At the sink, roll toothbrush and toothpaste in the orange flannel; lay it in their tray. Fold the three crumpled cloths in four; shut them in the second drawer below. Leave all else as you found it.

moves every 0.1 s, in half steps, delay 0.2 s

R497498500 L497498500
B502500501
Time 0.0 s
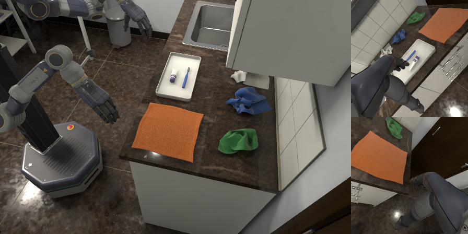C552 R441679393500600500587500451096t515488623i521606624m504606625r487607622l472604602e360673378 L461664497500600500413500549096t515512623i521394624m504394625r487393622l472396602e400666552

B509501505
B518501511
B526502516
B534503520
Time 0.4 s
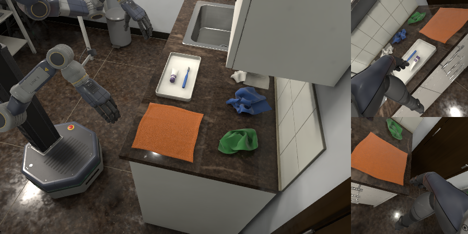C552 R442678394500600500587500451096t515488623i521606624m504606625r487607622l472604602e362672378 L461664498500600500413500549096t515512623i521394624m504394625r487393622l472396602e401666552

R500502497 B541504524
B546504527
B549505529
B552505531
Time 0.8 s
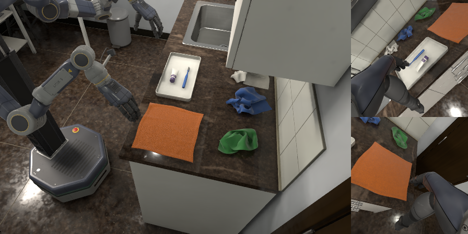C552 R463679396500600500591500458096t515488623i521606624m504606625r487607622l472604602e380672375 L475664501500600500409500542096t515512623i521394624m504394625r487393622l472396602e409666551

B553505532
B553505532
L496498498 B551505530
B548505528
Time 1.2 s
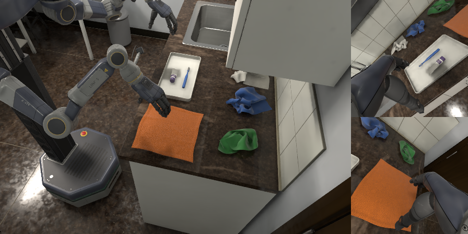C552 R491679402500600500594500467096t515488623i521606624m504606625r487607622l472604602e410673374 L492664508500600500406500533096t515512623i521394624m504394625r487393622l472396602e421666551

B543504526
B538503523
B531502518
B523502514
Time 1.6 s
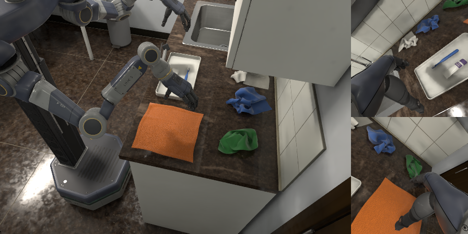C552 R515679410500600500597500475096t515488623i521606624m504606625r487607622l472604602e437673374 L507664515499600500403500525096t515512623i521394624m504394625r487393622l472396602e433666553

B514501509
B506501504
hold
hold
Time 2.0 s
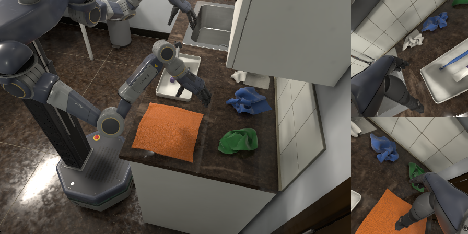C552 R525679414500600500598500478096t515488623i521606624m504606625r487607622l472604602e451673376 L513664519499600500402499522096t515512623i521394624m504394625r487393622l472396602e439666554

hold
hold
R497502512t500502501i500498501m500497500r500497500l500498501
R492502529t500507502i500496501m500498500r500494500l500496502
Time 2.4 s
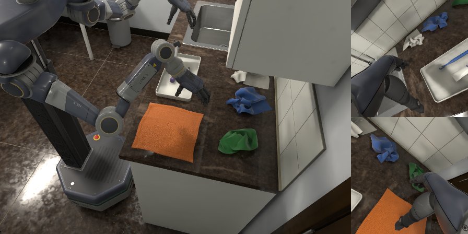C552 R524679414500600500598500478096t515488623i521606624m504606625r487607622l472604602e451673376 L512664519500600500402500522096t515512623i521394624m504394625r487393622l472396602e439666554

R486502541t500503501i500497501m500497500r500497500l500498501
R484502548500498500500t500508502i500496501r500495500l500496502
R483504553t500521503i500490503m500494501r500496500
R484506558t500503500i500495500m500495500r500495500l500498501
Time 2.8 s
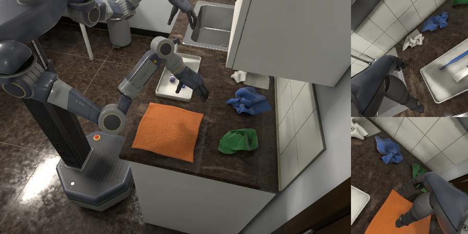C552 R523679421500600500598500479095t515492624i521602625m504604625r488602622l472601604e452673379 L513664519500600500402500522096t515512623i521394624m504394625r487393622l472396602e439666554

R483508563500498500500t500498498m500496500r500496500l500497502
R481508567t500493497i500498498m500496499r500495500l500495503
R479508569t500499499i500498499m500495500r500495500
R479508569t500504500i500496500m500495500r500495500l501497501
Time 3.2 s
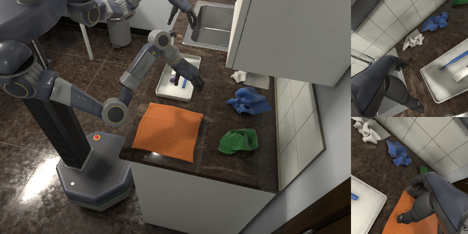C552 R520681435500600500598500480082t515499625i521596626m504598625r488596622l472598606e453672386 L513664519500600500402500522096t515512623i521394624m504394625r487393622l472396602e439666554

R481510567502498499500t500506500i500495500m500495500r500495500l500497501
R480510566i500495500m500495500r500495500l500496501e501490537
R480510563500498500500t500505500i500495500m500495500r500495500
R482510562t500505500i500495500m500495500r500495500l500498500 L496498498
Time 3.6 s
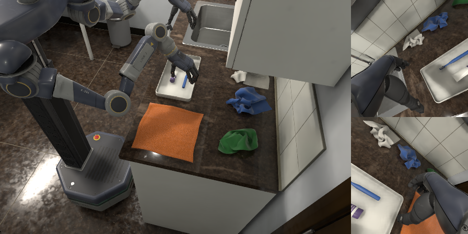C552 R516684450500600500598500481072t515503624i521590625m504592625r488590622l473589609e453671396 L513664519500600500402500522096t515512623i521394624m504394625r487393622l472396602e439666554

R482512556t500505500i500495500m500495500r500496500l499500499
R484512548t500505500i500495500m500495500r500495500l499502499
R485512539t500505500i500495500m500495500r500496500l499503498
R485512534t500505500i500496500m500495500r500496500l499508498
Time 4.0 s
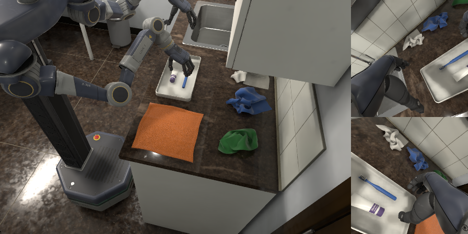C552 R512686464499600500598500481061t515509624i521584625m504585625r488584622l473582611e452669405 L513664519500600500402500522096t515512623i521394624m504394625r487393622l472396602e439666554

R488514527t500505500m500499500
R488516524t501513498i500493499m500496499r500498500
R489518521t500502500i500499500m500497500l500500499
R489520521t500504500i500497500m500497500r500499500l500490500
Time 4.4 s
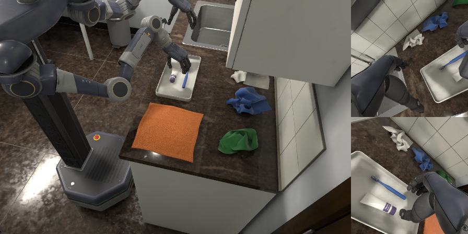C552 R510690471500600500598500481050t515515624i521579625m504581625r488579622l472589609e451669410 L513664519500600500402500522096t515512623i521394624m504394625r487393622l472396602e439666554

R489522518t499495501i500502501l500491500
R489524516t500498500i500500501m500499500r500499500
R491522514i500501500
R491518512i500499499m499500500r500499500l500499500
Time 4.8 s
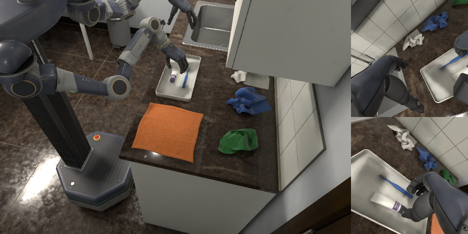C552 R508695476500600500598500481044t515518624i521577626m504578625r488578622l472580609e449670414 L513664519500600500402500522096t515512623i521394624m504394625r487393622l472396602e439666554

R493514508m500499500r500499500
R495510504
hold
hold
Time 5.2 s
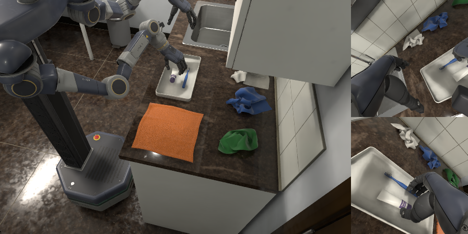C552 R507699479500600500598500482044t515517624i521576625m504577625r488577622l472579609e448671415 L513664519500600500402500522096t515512623i521394624m504394625r487393622l472396602e439666554

hold
hold
R496498498
R495498496
R495498496
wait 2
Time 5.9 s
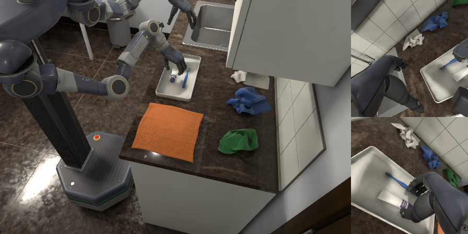C552 R506699479500600500598500482044t515517624i521576625m504576625r488577622l472579609e448671415 L513664519500600500402500522096t515512623i521394624m504394625r487393622l472396602e439666554

R496502498
R498508497
R498514497
R498518497
R496520495
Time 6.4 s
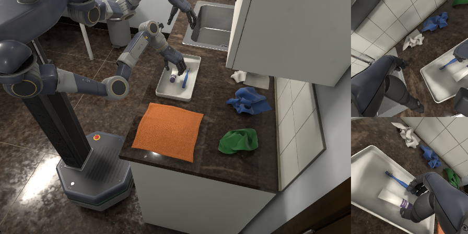C552 R506700479500600500598500482044t515517624i521576625m504576625r488577622l472579609e447672415 L513664519500600500402500522096t515512623i521394624m504394625r487393622l472396602e439666554

R496520495
R498520497
R498518497
R498514497
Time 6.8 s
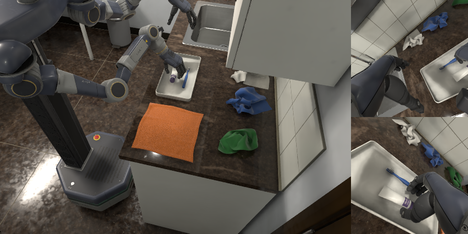C552 R506705478500600500598500482044t515517624i521576625m504576625r488577622l472579609e446674414 L513664519500600500402500522096t515512623i521394624m504394625r487393622l472396602e439666554

R498510497
hold
hold
hold
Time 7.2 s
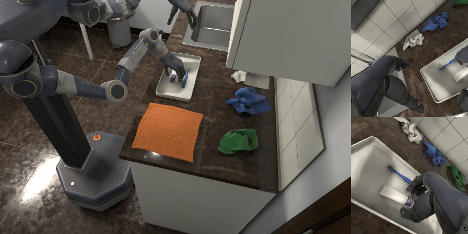C552 R506708478500600500598500482044t515517624i521576625m504576625r488577622l472579609e446676413 L513664519500600500402500522096t515512623i521394624m504394625r487393622l472396602e439666554

Rt500504500i500496500m500495500r500495500l500495500
hold
Rt500504500i500496500m500495500r500495500l500495500
Rt500503500i500496500m500495500r500495500l500495500
Rt500503500m500496500r500495500l500495500
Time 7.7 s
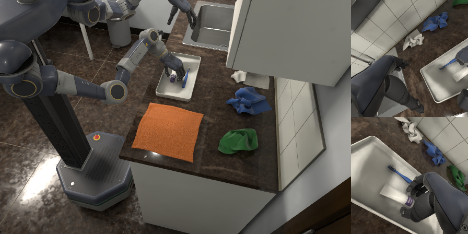C552 R506709478500600500598500482038t515520624i521573625m504573625r488574622l472575609e446676413 L513664519500600500402500522096t515512623i521394624m504394625r487393622l472396602e439666554

Rt500503500i500497500m500495500r500495500l500495500
Rt499503500i500497500m500495500r500495500l500495500
Rt499503500i500497500m500495500r500495500l500495500
Rt500504500i500497500m500495500r500495500l500495500
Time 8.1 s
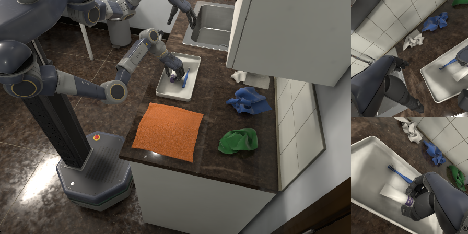C552 R506708478500600500598500482030t516523624i521569625m504567625r488568622l472570609e446676413 L513664519500600500402500522096t515512623i521394624m504394625r487393622l472396602e439666554

Rt500504500i500497500m500495500r500495500l501495500
Rt500499500i500497500m499500500r500495500l501495500
Ri500497500r500495500l500495500
Ri500497501m500501500r500495500l500495500
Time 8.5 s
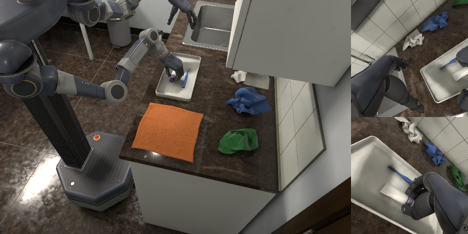C552 R506708478500600500598500482023t515526624i521566625m504562626r488561622l472563609e446676413 L513664519500600500402500522096t515512623i521394624m504394625r487393622l472396602e439666554

Ri500496500r500494500l500495500
Rt500504500i500501500m501499500r500501500l500502500
Rt500510499i500499499m500498499r500503500
Rt501514497i500497498m500497498
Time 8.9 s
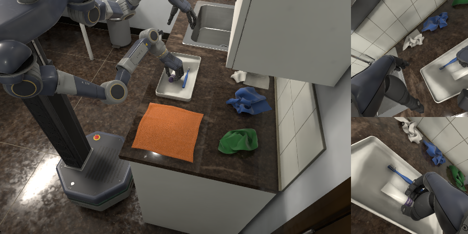C552 R506708478500600500598500482024t515523624i521562626m504563626r488556622l472557609e446676413 L513664519500600500402500522096t515512623i521394624m504394625r487393622l472396602e439666554

Ri500495498m500497499r500500499
Rt500511497i500492498m500495499r500495498l500498500
Rt500510498
Rr500497499
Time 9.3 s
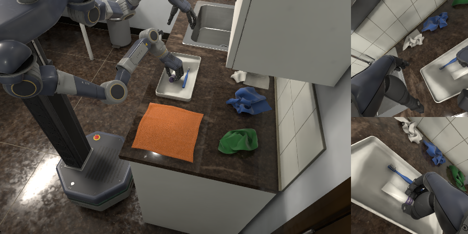C552 R506708478500600500598500482020t515528624i521564625m504562625r488559622l472560609e446676413 L513664519500600500402500522096t515512623i521394624m504394625r487393622l472396602e439666554

hold
Rt500511497i500494498
hold
Li501500500r500508501l500501501
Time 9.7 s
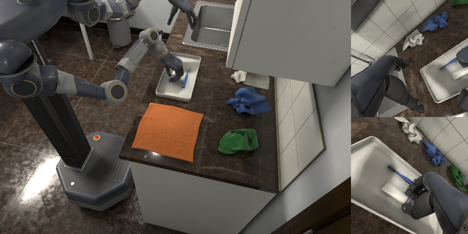C552 R506708478500600500598500482019t515527624i521562625m504560625r487557621l472558609e446676413 L513664519500600500402500522096t515512623i521394624m504394625r487393622l472396602e439666554

Li502500500m501500500r500538496l502520507
Li502500500m502500500r502563471l505552498
Lr502553450l507562471
Lr502526452l505541452
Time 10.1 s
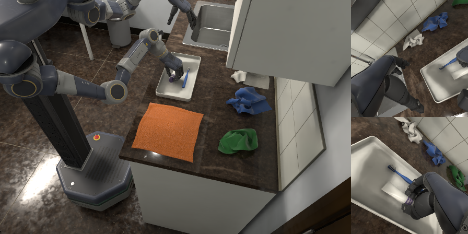C552 R506708478500600500598500482019t515527624i521562625m504560625r487557621l472558609e446676413 L513664519500600500402500522096t515512623i522395624m505394625r487419621l473408608e439666554

Lr501505473l502514462
Ll500500483
hold
R496494498e505494496 Lr500499499l500499498
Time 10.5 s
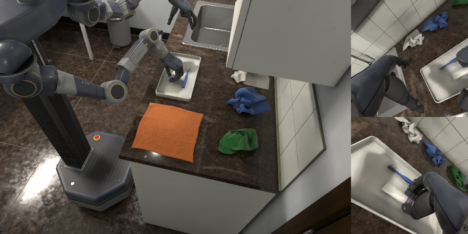C552 R506708478500600500598500482019t515527624i521562625m504560625r487557621l472558609e446676413 L513664519500600500402500522096t515512623i523394624m506394625r490460568l478462563e439666554

R496484498 Lr500499499l501499499
R499474498t499512498i499494499 L499498498l501499499
R498466497t499503499i499498500l500499500
R498462497t500501500i500501501m500499500 L499498498
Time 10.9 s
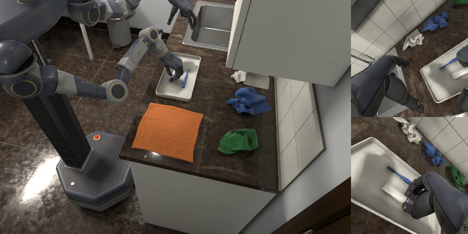C552 R506707478500600500598500482013t515531623i521559624m504560625r487556621l472558609e447675413 L513664519500600500402500522096t515512623i523394624m506394625r490460566l478461560e439666554

R499462496t501501500i500499500m500498500l500498500 L499498498
R498466494t500499502i501499501m500497501r500496501l500495500 L500498497
R498474494t500499502i500499501m500497501
R497484490500498500500t500500502i500499501m500496501r500496500 L500498497
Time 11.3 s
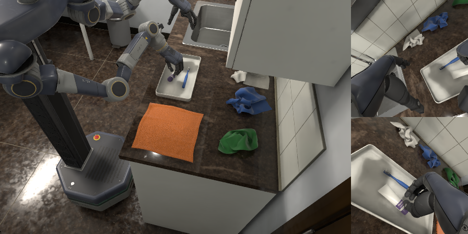C552 R506699477500600500598500481004t515537622i521557624m504556624r487556621l472557609e448672414 L513664519500600500402500522096t515512623i523394624m506394625r490460566l479461560e439666554

R497490482t500503500i500496500m500496500
Rt500505500i500496500r500499500 L499498498
Rt500505500i500495500m500498500
Rt500504500
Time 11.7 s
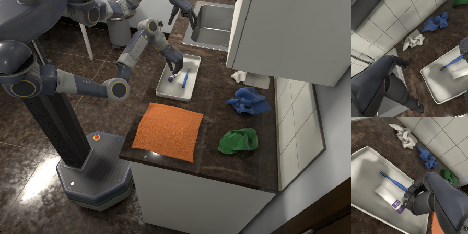C552 R506696475500600500598500482001t515537624i521554625m504552625r487551621l472553609e449672412 L514664519500600500402500522096t515512623i523394624m506394625r490460566l479461560e440666554

R497498500i500499500
Rt500493502i501511503m500506502r500498498l501500500
R498498497t500476503i502530503m500521504r502488486l504494495
Rt501466502i502544500m501540503r503483465l510484479
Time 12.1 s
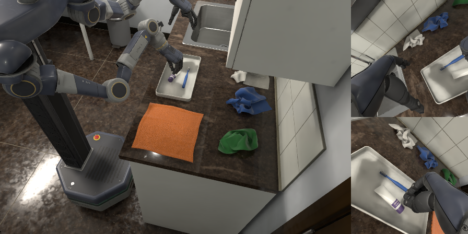C552 R506696475500600500598500482000t515540625i521552626m504551626r487551622l472553609e449672412 L514664519500600500402500522096t515512623i523394624m506394625r490460566l479461560e440666554

Rt501462499i502540496m502547498r502489456l508484461
Rt500470496r500502462l502494460
Rt500479496i500513497l499502473
Ri500505498m501506498r500504493
